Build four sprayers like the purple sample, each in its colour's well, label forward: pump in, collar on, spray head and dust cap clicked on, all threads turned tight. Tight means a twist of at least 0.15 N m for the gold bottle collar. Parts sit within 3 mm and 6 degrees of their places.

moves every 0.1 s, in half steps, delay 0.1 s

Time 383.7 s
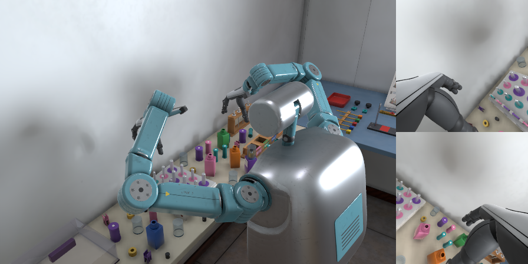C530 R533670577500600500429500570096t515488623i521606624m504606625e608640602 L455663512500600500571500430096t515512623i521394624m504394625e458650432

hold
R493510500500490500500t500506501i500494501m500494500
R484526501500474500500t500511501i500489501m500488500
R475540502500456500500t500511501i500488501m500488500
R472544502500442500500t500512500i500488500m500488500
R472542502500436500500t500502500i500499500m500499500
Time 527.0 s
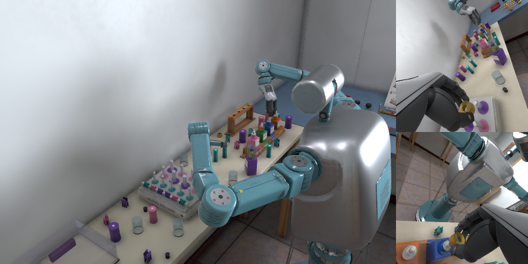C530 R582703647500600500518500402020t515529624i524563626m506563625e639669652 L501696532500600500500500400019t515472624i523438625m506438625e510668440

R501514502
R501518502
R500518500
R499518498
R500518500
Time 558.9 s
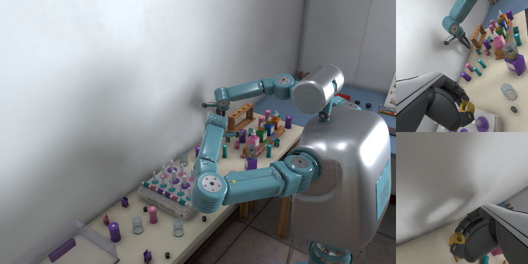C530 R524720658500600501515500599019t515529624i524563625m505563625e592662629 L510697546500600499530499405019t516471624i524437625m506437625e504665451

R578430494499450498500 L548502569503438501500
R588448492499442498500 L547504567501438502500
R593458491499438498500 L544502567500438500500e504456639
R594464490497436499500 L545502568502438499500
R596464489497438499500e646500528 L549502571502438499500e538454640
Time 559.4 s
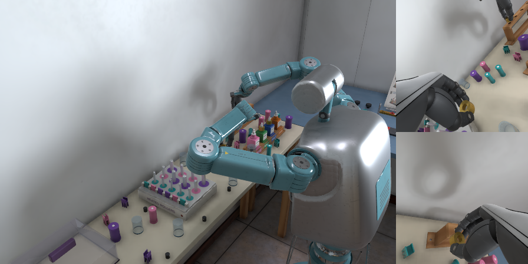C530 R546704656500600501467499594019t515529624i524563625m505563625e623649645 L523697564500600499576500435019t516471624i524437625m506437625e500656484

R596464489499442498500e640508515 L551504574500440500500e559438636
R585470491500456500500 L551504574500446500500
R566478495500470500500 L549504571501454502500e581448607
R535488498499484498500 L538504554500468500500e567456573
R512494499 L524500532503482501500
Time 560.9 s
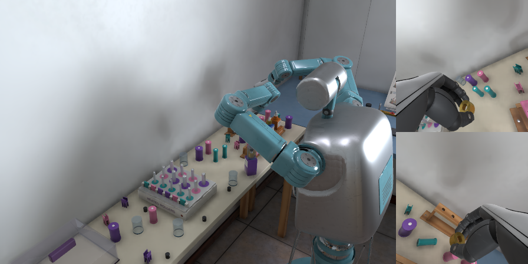C530 R575696663500600500432500573019t515529624i524563625m506563625e662652656 L544698596500600500599500483019t516471624i524437625m506437625e525641531

B501446500
B501452500
B500464500
B500479500
hold
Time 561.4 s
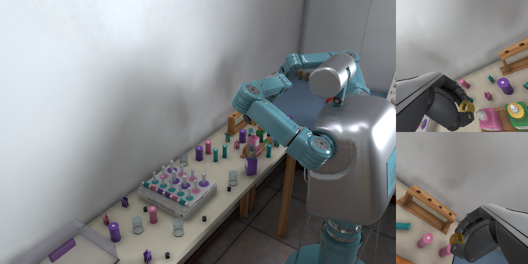C530 R590696684500600500432500573019t515529624i524563625m506563625e678652677 L560698616500600500599500483019t516471624i524437625m506437625e541641552

hold
hold
hold
hold
hold
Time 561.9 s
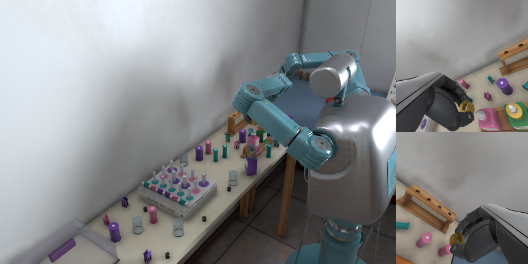C530 R590696684500600500432500573019t515529624i524563625m506563625e679652679 L560698616500600500599500483019t516471624i524437625m506437625e542641553

hold
L500520500
L500536500
L500528500
L500510500
hold
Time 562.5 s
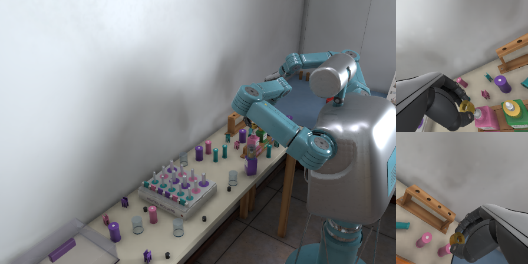C530 R590696684500600500432500573019t515529624i524563625m506563625e679652679 L560703616500600500599500483019t516471624i524437625m506437625e541643554

hold
L500506500
L500514500
L500518500
Rt500522492 L500518500
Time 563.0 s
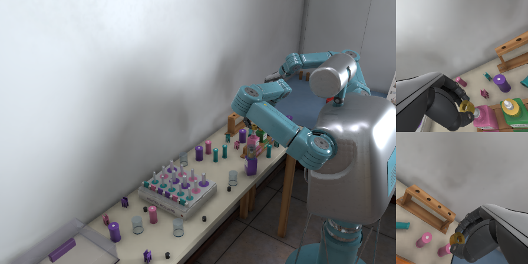C530 R590696684500600500432500573019t515529624i524563625m506563625e679652679 L560705616500600500599500483019t516471624i524437625m506437625e541644555

L500518500
L500520500
L500520500
L500520500
L500518500
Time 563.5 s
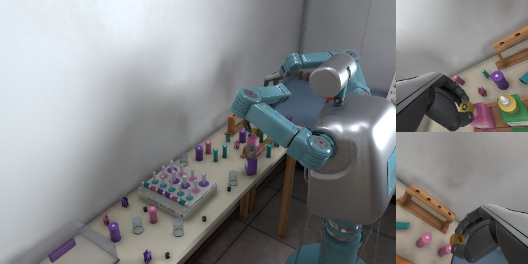C530 R590696684500600500432500573019t513529624i524563625m506563626e679652679 L560710616500600500599500483019t516471624i524437625m506437625e541647556

L500516500
Lt501479493
Rt503522493m500488495
hold
hold
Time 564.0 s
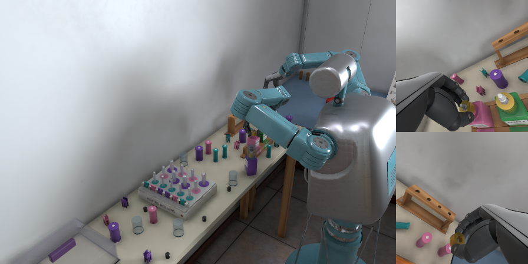C530 R590696684500600500432500573019t514529624i524563625m506563626e679652679 L560712616500600500599500483019t516471624i524437625m506437625e541648556

L500502500500514500500t501476492i498513495m499511495
L500504500500540500500t501476491m499512495e481492472
L500504500500570500500
L499504498499594498500
L499504498499606498500e445514414
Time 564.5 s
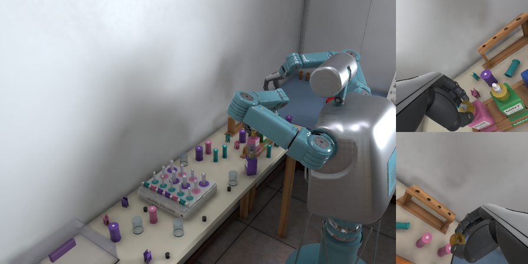C530 R590696684500600500432500573019t514529624i524563625m506563626e679652679 L560713616500600500586500450019t515471624i524437625m506437625e537647551

L500504500500612500500
L500502500500608500500
L499504498500600500500e472518437
L499504498502594499500
L499502498502588499500
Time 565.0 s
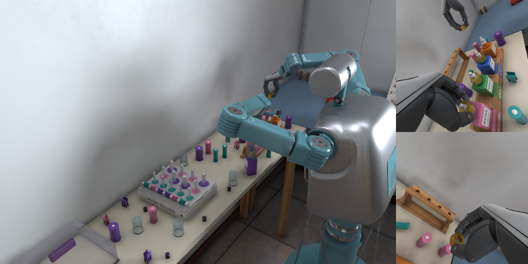C530 R590696684500600500432500573019t514529624i524563625m506563626e679652679 L560713616499600500510500400019t515471624i524437625m506438625e526652531

L498502501499584498500
L498502501500586500500e491562511
L498504501500592500500
L498504501499596498500
Rt504522493 L500504500499604498500
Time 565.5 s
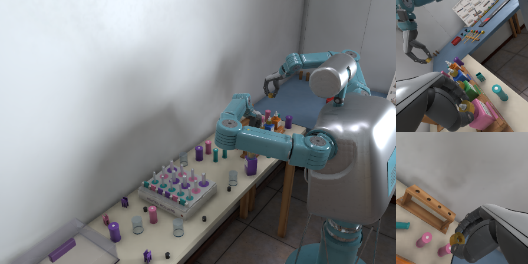C530 R590696684500600500432500573019t514529624i524563625m506563626e679652679 L560713616499600500435500424019t515471624i524437625m506438625e523664530

L500504500500610500500
L500504500500612500500e542518592
L500504500500612500500
L500504500500612500500
L501504502498610501500e574484593
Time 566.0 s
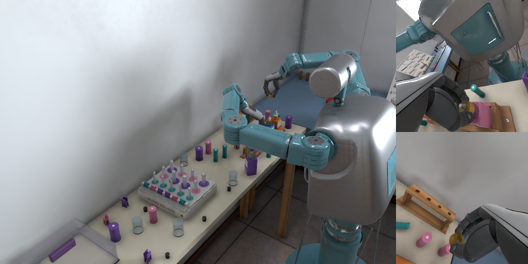C530 R590696684500600500432500573019t516529624i524563625m506563625e679652679 L560713616500600501401500512019t515471624i524437625m506438625e531672551

L501504502498606501500e576464582
L501502502498600501500e572458562
L500502500500566500500
hold
L498502501500506500500
